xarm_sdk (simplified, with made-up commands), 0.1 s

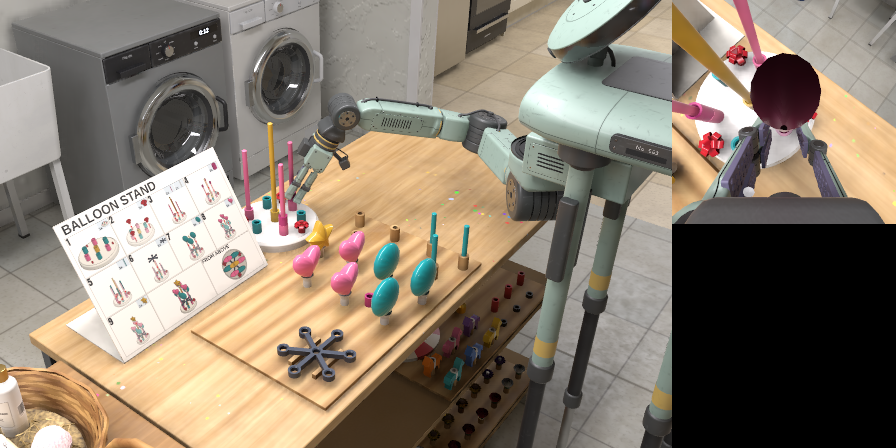R 823 82 82, 38 32 -87, 64 -77 0, 33. Base. Camera -307 1350 1068, 52 -66 -54, -79 -62 -1
arm.set_servo_cartesian([822.6, 82.3, 81.6, 180.0, -30.1, 40.0])
arm.set_gripper_position(231)
base.move(0.0, 0.0, 0.0)

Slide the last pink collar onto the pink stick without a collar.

arm.set_servo_cartesian([817.8, 78.6, 83.7, 180.0, -30.1, 40.0])
